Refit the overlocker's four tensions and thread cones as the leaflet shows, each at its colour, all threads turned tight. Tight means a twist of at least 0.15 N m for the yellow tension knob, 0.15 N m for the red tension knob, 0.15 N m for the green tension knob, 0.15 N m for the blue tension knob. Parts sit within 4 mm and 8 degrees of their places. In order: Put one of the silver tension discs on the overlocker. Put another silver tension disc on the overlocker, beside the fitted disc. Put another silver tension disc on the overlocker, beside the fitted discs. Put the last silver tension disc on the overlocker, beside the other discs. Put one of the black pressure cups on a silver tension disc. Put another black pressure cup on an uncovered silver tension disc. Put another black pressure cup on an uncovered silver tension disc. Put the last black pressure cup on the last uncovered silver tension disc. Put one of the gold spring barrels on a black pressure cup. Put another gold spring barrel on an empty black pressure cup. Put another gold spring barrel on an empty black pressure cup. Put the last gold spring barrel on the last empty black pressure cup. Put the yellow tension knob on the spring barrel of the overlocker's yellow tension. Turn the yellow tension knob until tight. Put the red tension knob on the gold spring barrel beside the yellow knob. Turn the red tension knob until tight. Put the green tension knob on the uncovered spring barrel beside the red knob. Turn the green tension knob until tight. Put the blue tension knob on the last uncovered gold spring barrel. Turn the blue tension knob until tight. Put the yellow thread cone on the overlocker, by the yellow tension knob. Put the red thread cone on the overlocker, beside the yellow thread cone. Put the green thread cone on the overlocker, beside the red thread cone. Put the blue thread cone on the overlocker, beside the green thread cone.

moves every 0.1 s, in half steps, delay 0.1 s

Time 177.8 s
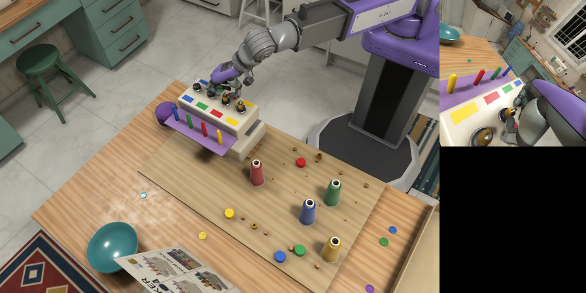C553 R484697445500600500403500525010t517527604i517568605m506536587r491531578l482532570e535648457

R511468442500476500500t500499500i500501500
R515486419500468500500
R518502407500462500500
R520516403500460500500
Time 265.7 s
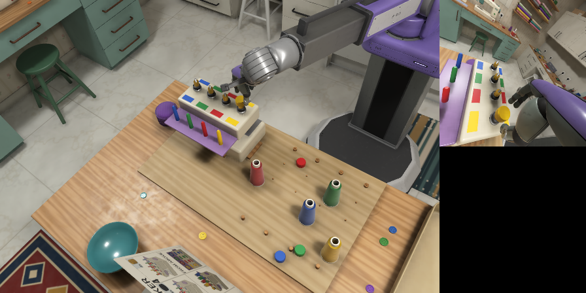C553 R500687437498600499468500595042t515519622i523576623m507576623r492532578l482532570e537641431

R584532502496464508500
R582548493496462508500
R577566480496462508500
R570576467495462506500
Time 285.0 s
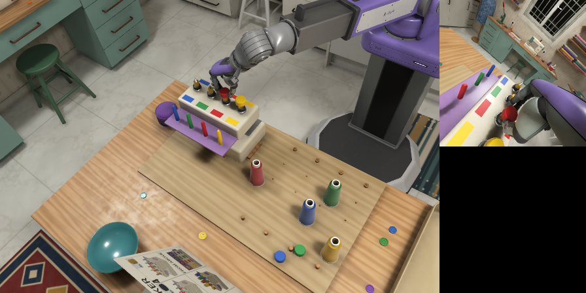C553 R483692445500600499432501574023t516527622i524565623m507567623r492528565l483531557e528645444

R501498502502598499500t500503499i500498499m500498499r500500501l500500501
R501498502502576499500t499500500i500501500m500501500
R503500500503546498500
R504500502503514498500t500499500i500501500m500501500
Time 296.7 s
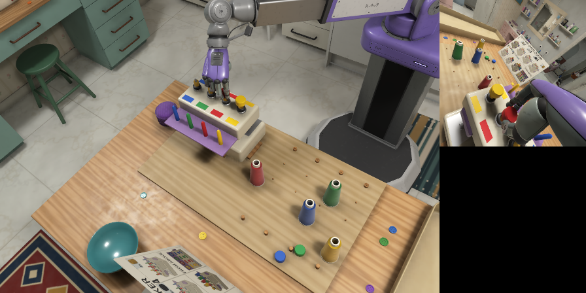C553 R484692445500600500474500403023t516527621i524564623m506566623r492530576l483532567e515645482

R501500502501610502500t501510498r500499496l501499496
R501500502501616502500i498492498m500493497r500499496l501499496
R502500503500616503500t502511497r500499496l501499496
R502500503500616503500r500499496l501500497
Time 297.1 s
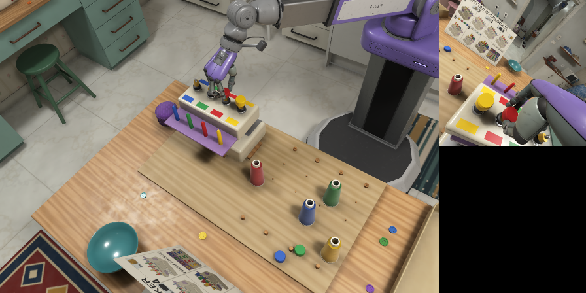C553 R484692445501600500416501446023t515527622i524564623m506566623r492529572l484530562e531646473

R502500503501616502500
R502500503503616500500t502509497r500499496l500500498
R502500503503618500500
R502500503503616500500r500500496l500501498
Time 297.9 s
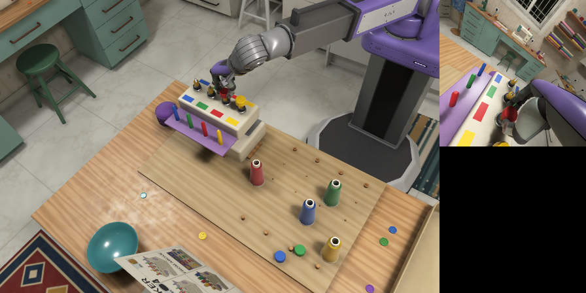C553 R483692445499600499448500585023t516527621i524564623m507566622r492528566l483531557e523645439

R504498502502560499500
R503498500502530499500t500499500m500501500
R503500500500496497500i500501500m500501500
R501502502500462497500t500499500m500501500
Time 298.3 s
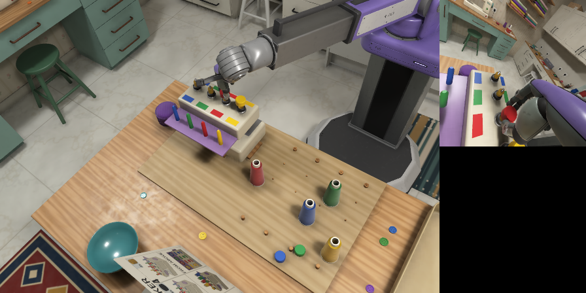C553 R484692445499600500481500598027t516526622i525567623m507568623r492528567l483530558e516644436

R501502502500430500500t500495500i500504500m500505500r500500501l500500501
R501502502500406500500i499508499m500505500r500501504l500500504
R503500500500390500500t499495500i499507500r499502506l500501508
R501500502500384500500t499498500i499504500r500501505l500501506
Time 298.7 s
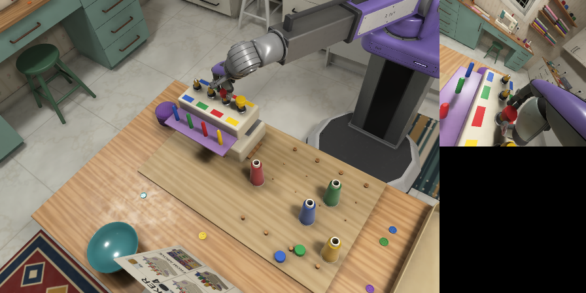C553 R484692445501600500436500577036t516522622i524572623m507573623r492529569l483530560e529645445

R501500502498382501500t499500500r500501503
R501500502497382502500i500499500r500501503l499502505
R502498503497384502500
R501498504497382502500r499501503
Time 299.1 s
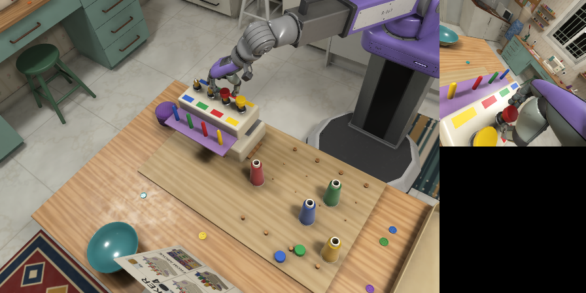C553 R484693445501600501400501508038t515521622i524574623m507574623r492530575l482531566e535646463

R501498504498382501500r500501502l500501502
R500500503498384501500l500500502
R500500503497384500500r500500501
R500500503496384501500
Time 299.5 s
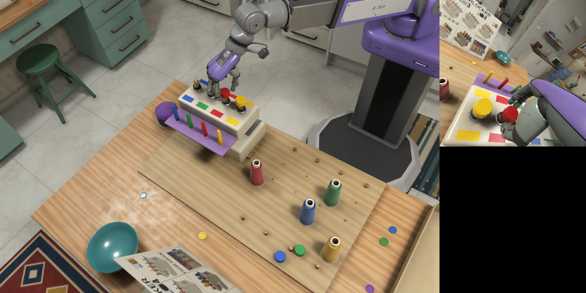C553 R484693445500600502425502434038t515521622i524574623m507574623r492531578l482532569e526646478

R500498503494394499500t500503500i500496500m500496500l501500501
R500498503497410500500t500504500i500494500m500495500
R500498503499438498500t500504500i500494500m500495500
R501500504499470498500t500504500i500494500m500495500
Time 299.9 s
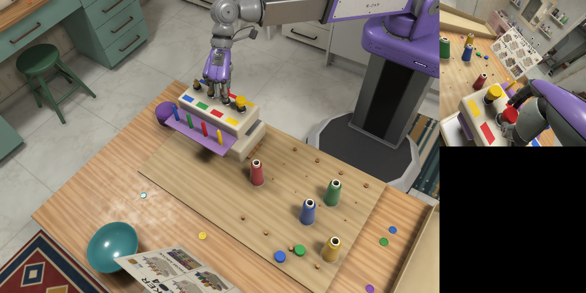C553 R484692445499600501483501401031t515523622i524570623m507570623r491531578l482532570e510645482

Rt500504500i500494500m500495500
R501500502t500504500i500494499m500499500
Rt500502499i500497499m499498499
R501500502500504500500t500507498i499496499m499496498r500500497l500500499
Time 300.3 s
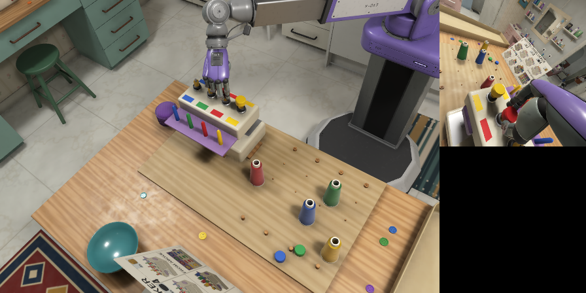C553 R484692445500600500490500400026t515525622i524565623m507568623r491531578l482532570e509645482

R501500502500524500500t501509497m499495498r500499496l501499496
R501500502500552500500l502499496
R501500502500582500500t501508498i499495499r500499496l502500496
R501500502500602503500t501508498i499494499m500495499r500499496l502500496
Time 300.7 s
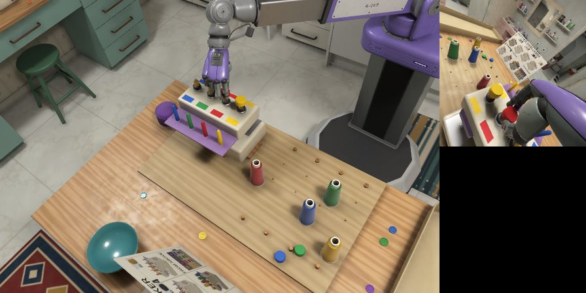C553 R484692445501600500467501406025t515526621i524566623m506567623r492530575l483531567e517646482

R501500502500614503500t501509498r500499496l501499496
R502500503500618503500t501511497i499493498m500494498r500499496l501499496
R501500502501616502500r500499496l500499496
R501500502501616502500r500499496
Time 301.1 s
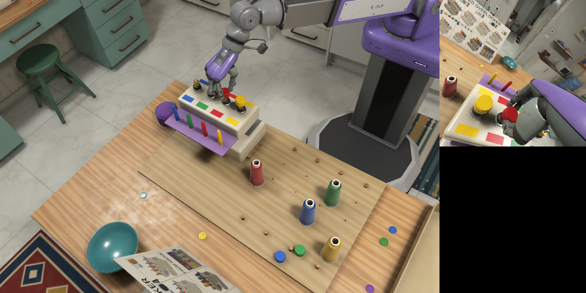C553 R484692445501600500416501446025t515527621i524566623m506567623r492529572l484530562e530646475

R501500502501616502500i499492499m500493498r500499496l500500498
R502498503501616502500r500499496l500501498
R502498503503616500500
R502500503503618500500r500500496l500501499
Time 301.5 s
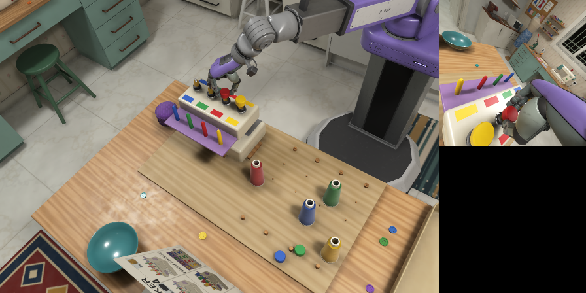C553 R483692445500600499405501532024t515527621i524566623m506567623r492528567l483531558e534645453

R502500503503618500500
R504498502502614499500t501508498i498494498m500495498r500500498
R504498502503598498500t500503500i499498500m500499500r500500501
R503498500503576498500t499500500i500501500m500501500
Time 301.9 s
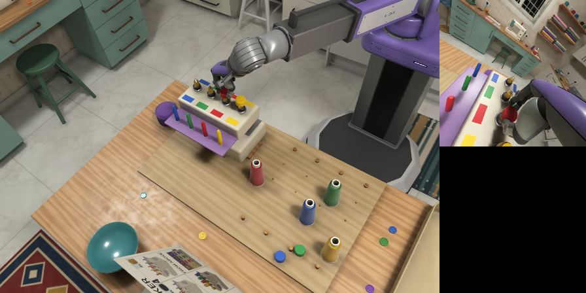C553 R483692445499600499456501590025t516527621i524566623m506567623r492528565l483531557e521645438

R503498500502546499500t499499500m500501500
R501500502500514497500m500501500
R502502503500478497500t500499500i500501500m500501500
R501502502500446500500t500497500i500503500m500503500
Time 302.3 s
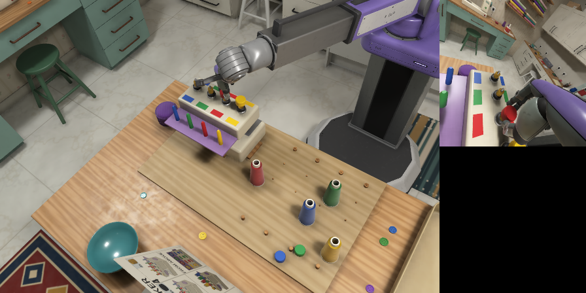C553 R484692445500600500479500598028t515525622i525568624m506568623r492528566l483531557e517645436

R501500502500418500500t500494500i500508499m500506500r500500503l500500502
R501500502500398500500t500495500i499507499r500501505l500500507
R501502502500386500500t501498500i499504499r500501505l500499508
R501500502498382501500i499500500r500501504l500499507
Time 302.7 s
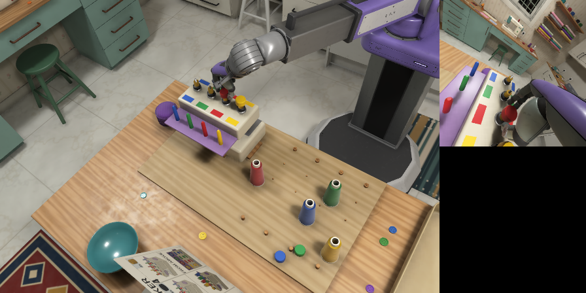C553 R484692445501600500429500571039t514521622i524575623m506574623r492529570l483531561e530645446

R501500502498382501500r500501503l500500503
R502498503497382502500r499501503l500501503
R502498503497382502500r499501503
R501498504497384502500r499501503l500501502
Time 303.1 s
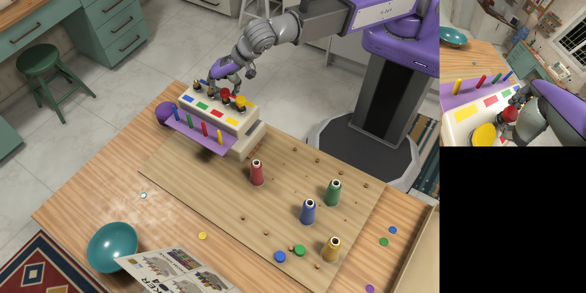C553 R484693445501600501400501498038t515521622i524574623m506574623r492530575l483531566e535646465

R500500503498384501500r500501502l500501502
R500500503497384500500r500501502l500501502
R500500503497382500500l500501502
R500498503497384500500t500501501i500496500m500497500l500501503
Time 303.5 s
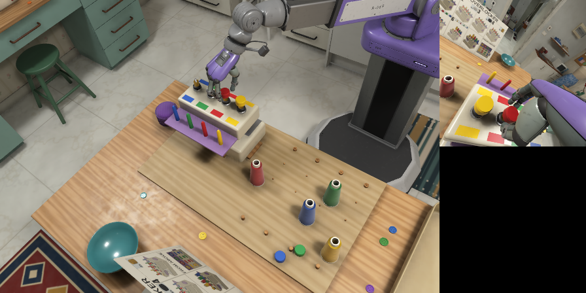C553 R484693445500600502432501427038t515521622i524574623m506574623r491531578l482532568e524646479

R500498503497402500500t500504501i500493500m500494500
R500498503496424498500t500505500i500493500
R501500504496456498500t500506500i500493500m500494500l500500501
R501500502499482498500t500506499i500493499m500494499r500500499
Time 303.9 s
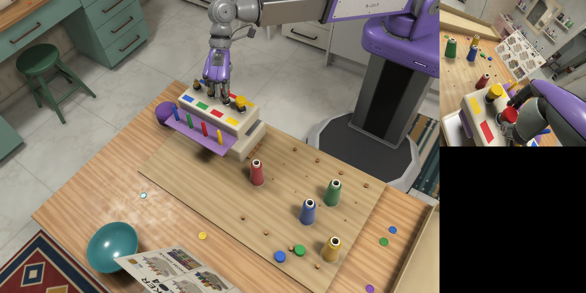C553 R484692445500600500487500401029t515525622i524568623m506569623r491531579l482532570e510645483

Rt499500500i500493499m500494500
Rt500503499i500497499m500498499
Rt500508498i499497500m500497499r500499497l501500499
R501500504500514500500t501514496i499495499m500496498r500499496l501499496
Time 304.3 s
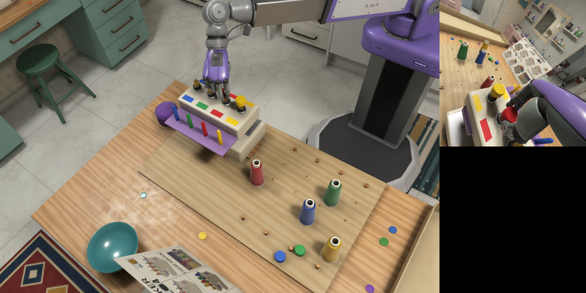C553 R484692445500600501490501400025t515525622i524564623m506566623r491532579l482532570e509645482

R501500502498538501500t501514496i499494499m500494498l502499496
R501500502498568501500i499492498r500499496l502499496
R501500502500594500500m500493497r500499496l502499496
R501500502500608500500r500499496l501499496
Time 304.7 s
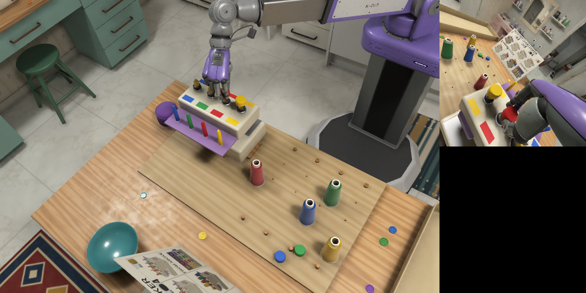C553 R484693445500600500459500409023t515527622i524564623m506566623r491530575l483531565e520646481

R501500502501616502500r500499496l501499496
R502498503501616502500r500499496l500499496
R502498503501616502500
R502500503501616502500t502512497m499492498r500499496l500500498
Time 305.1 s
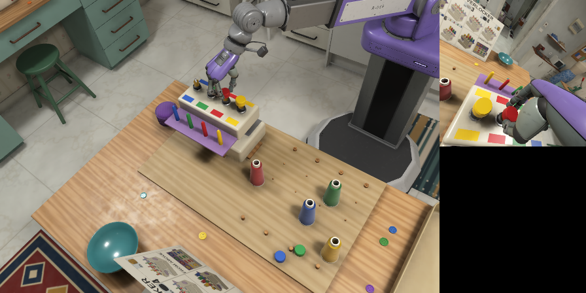C553 R484693445501600500407501464023t515528622i524564623m507567623r492529571l484530560e534646469

R502498503502618503500r500499496
R502498503502618503500
R502498503503616500500i498491498r500500496l500501499
R502498503503616500500
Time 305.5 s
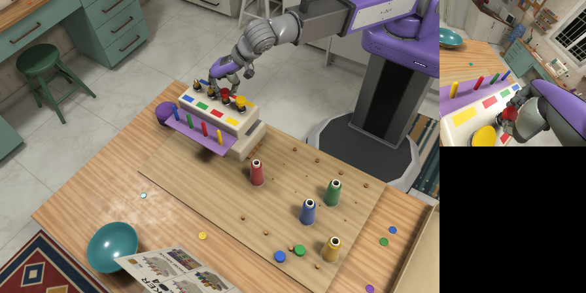C553 R483693445500600499409500542023t516528622i524565623m506567623r492528568l483530558e533646451

R502498503502618499500
R504498502502606499500t500506498i499495499m500496498r500500499
R504498502502588499500t499500500i501500500m500501500r500500501l500499501
R504498502502560499500i500501500
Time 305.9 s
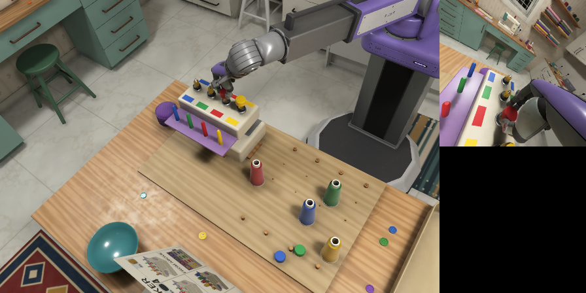C553 R483693445499600499463501593024t517527622i524565623m506567623r492528566l483531557e519645437

R503498500502530499500t499499500m500501500
R501500502502494499500i499500500m500501500
R501502502502462499500t500499500i500501500m500501500
R501502502500432500500t500496500i500505500m500505500r500500501l500500501
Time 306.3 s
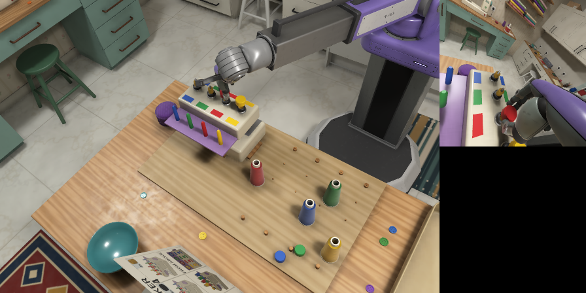C553 R484692445500600500475500597027t516526622i524568623m506569623r492528567l483530558e518645436

R501500502500406500500t499493500i500508500m500506500r500501504l500501505
R501500502500388500500i499506500r500502506
R501500502498382501500t499498500r500501505l500502509
R501500502498384501500i499500500m500500499l500501506
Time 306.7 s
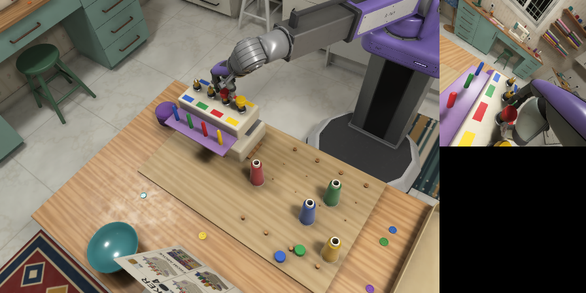C553 R484693445501600501422500563040t516520622i524575623m506575623r492530572l483530562e532646449

R501500502498382501500r500501503l500501503
R501498502498382501500r500501503l500501502
R502498503497384502500l500501502
R501498504496384501500r499501503l500501502
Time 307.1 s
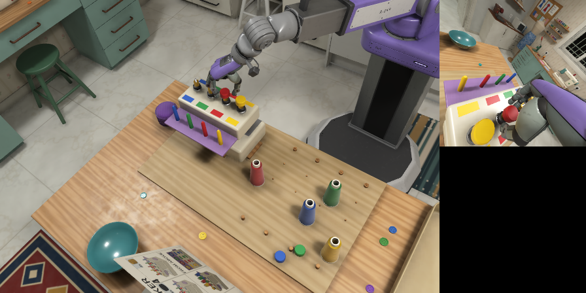C553 R484693445501600502401501488039t515521622i523574623m506574623r492530576l483532567e534646467

R501500504496382501500l500501504
R498500504496384501500l500501502
R498500504497382500500l500500502
R500498503497392500500t500504500i500493500m500497501
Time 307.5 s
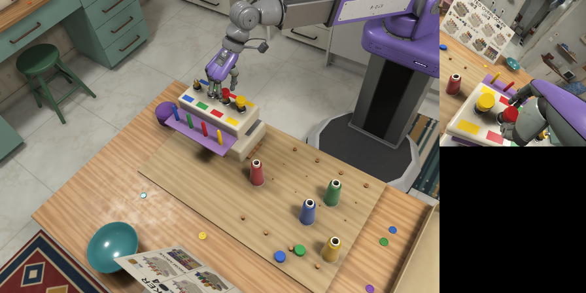C553 R484693445500600501439501421039t515521622i523574623m506574622r491531579l482533570e521646480

R500498503497410500500t500506500i500491500m500496501
R500498503497440500500i500491500m500496501l500500501
R500498503497470500500t500505500i500492499m500494500
Rt499500499m500493499
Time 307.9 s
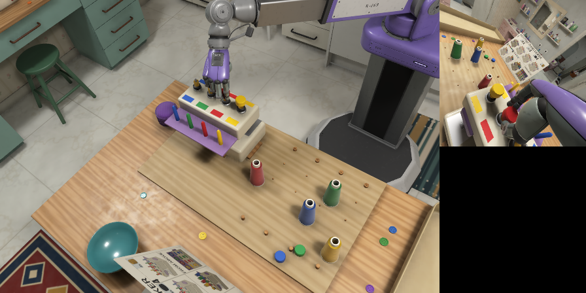C553 R484693445500600501489501401029t516525623i523567623m506570624r491531579l482532570e509645482

R501500502i500497499m500493499
Rt500504499i500497500m500498500r500500499
R501500504500504500500t500510498i499495499m500498499r500499497l500500499
R501500504500526500500t501515497i499493499m500496498r501499496l501499496
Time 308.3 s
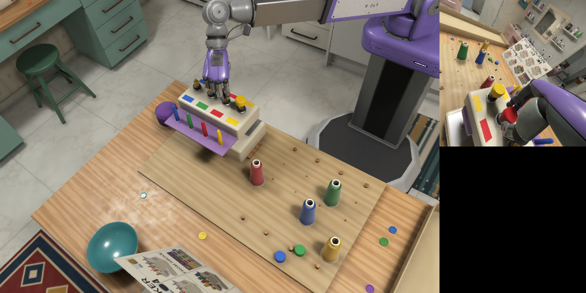C553 R484693445500600500490500400027t515524622i524565623m506567624r491531579l482532570e509645483

R501500502500552500500t501511498l502499496
R501500502500582500500t501509498r500499496l502500496
R501500502501602502500t502510497m500495498r500499496l501500496
R501500502501614502500t502512497r500499496l501499496
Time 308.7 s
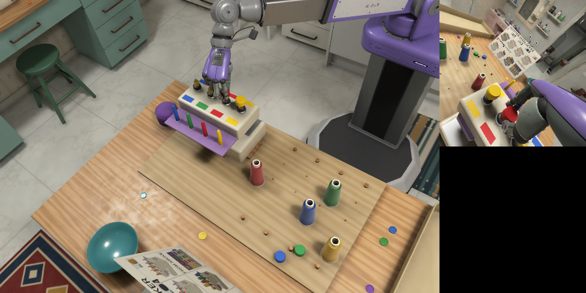C553 R484693445501600500460501408025t515526622i524565623m506567623r492530575l483531566e517646482

R501500502500616503500t503513496i499492498m500494498r500499496l501499496
R501500502500616503500m499493498r500499496l501499496
R502500503501616502500i498491498r500499496
R501500502501616502500r500499496l500500498
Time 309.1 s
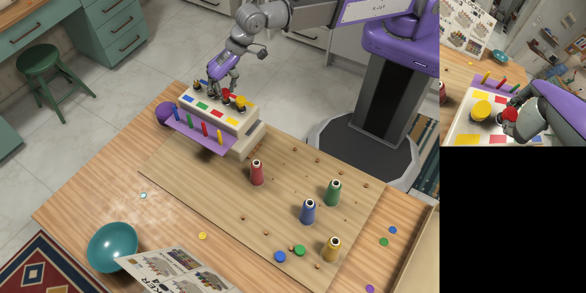C553 R484693445501600499404501473024t515527622i525566623m506567623r492529570l484530560e534646467

R501500502504616502500i498490498r500499496l500500498
R501500502503616500500
R502498503503618500500r500500496l500501499
R502498503503618500500
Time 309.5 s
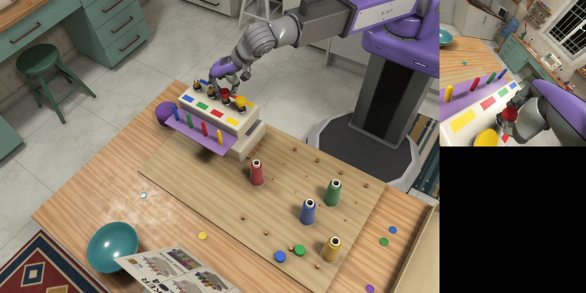C553 R483693445500600499414501550024t516527622i524566623m506567623r492528567l484530557e531645449

R503498500503614500500t501509498i499492499m500496499r500500498
R503498500502598499500t500503499i499497499m500499499r500500501l500500501
R504498502502576499500t499500500i500501500m500501500
R504500502500544497500t500499500
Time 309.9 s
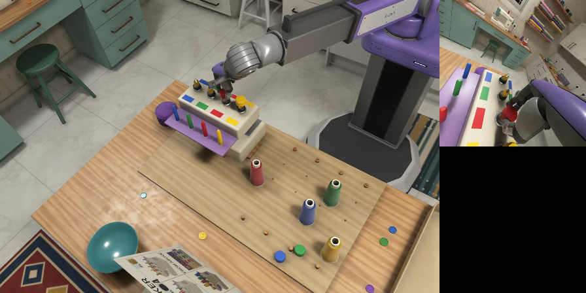C553 R483693445499600499463500593025t516527622i525566623m506567623r492528566l483531557e521645438

R501500502500514497500i500501500m500501500l500499500
R501500502502478499500t500499500i500501500m500502500
R501500502502448499500t500497500i500504500m500503500
R501500502500418500500t500494500i499509499m500506500r500500503l500500504
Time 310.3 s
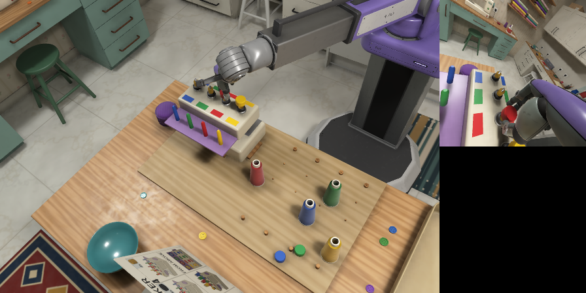C553 R484693445500600500471500596028t516525622i525568624m506569623r492528567l483530557e520645437

R501502502500396500500t500496500i499508499r500500505l500500505
R503502500498386501500i499504499r499503506l500502510
R501500502498384501500i500499499m501501500r499502506
R501500502498384501500r499502505l500501505
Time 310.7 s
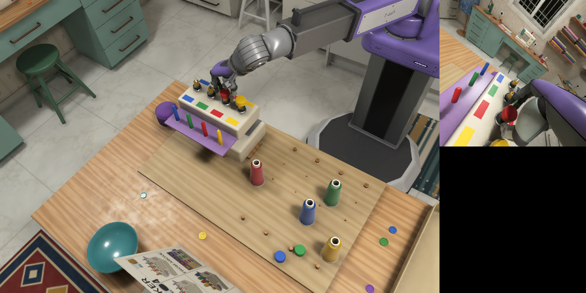C553 R484693445501600500416500554039t515521622i524576623m506574623r492529573l483531564e533646451

R502500503498384501500r500501503
R502500503498384501500r500501502l500501502
R501498504496384501500l500501502
R500498503496384501500l500501502
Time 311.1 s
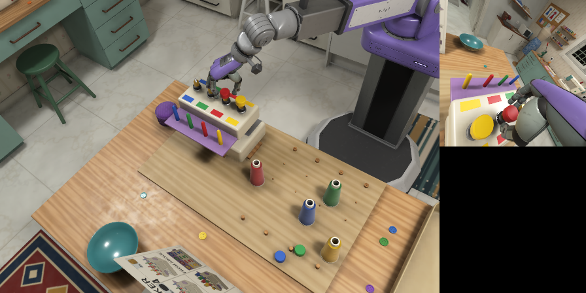C553 R484693445501600502403501478038t515521622i524574623m507574623r491531577l483532568e534646470

R500498503497384500500l500501502
R500500503497382500500
R500500503497386500500t500502500i500499500m500498500l500500502
R500500503497402500500t500505500i500495500m500495500
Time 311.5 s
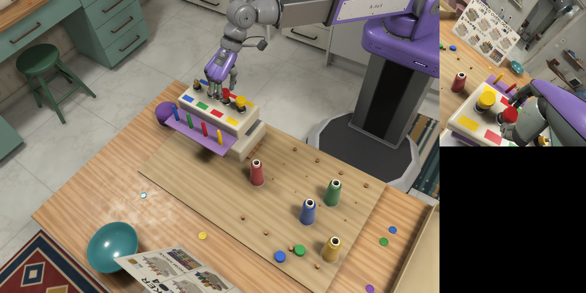C553 R484693445500600502448501415038t515521622i524574623m507574623r491532578l482533569e519646481

R500498503496424498500m500495500
R501498504498454497500t499505500i500495500m500494500
Rt499504500i500495500m500494500
Rt499505500i500495500m500494500
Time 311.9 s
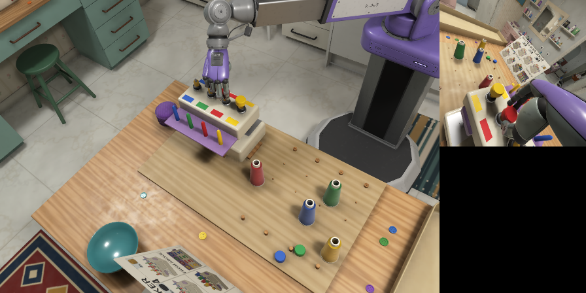C553 R484693445500600500490500400028t515525622i524569623m507568623r491532578l482532570e509645483

Rt500499500i500495500m500499500
Ri500495499
R501502502500514500500t500505499i499498500m500496499
R501502502500538500500t500511497i499497499m499493498r500499497l500500498
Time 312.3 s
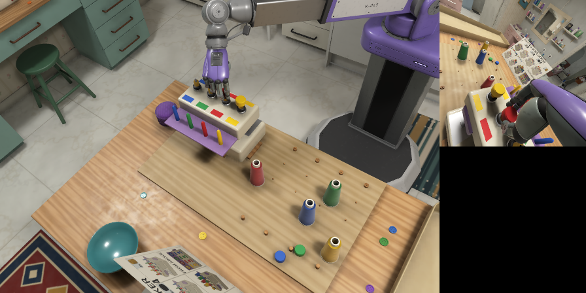C553 R484692445500600500490500400026t515525622i524565623m507567624r491532578l482532570e510645483

R501500502500568500500t501512497i499496499r500499496l501499496
R501500502501594502500i499495499m499493498
R501500502500608503500t501511497m500492497r500499496l502499496
R501500502500614503500t501512497i499494499r500499496l502500496
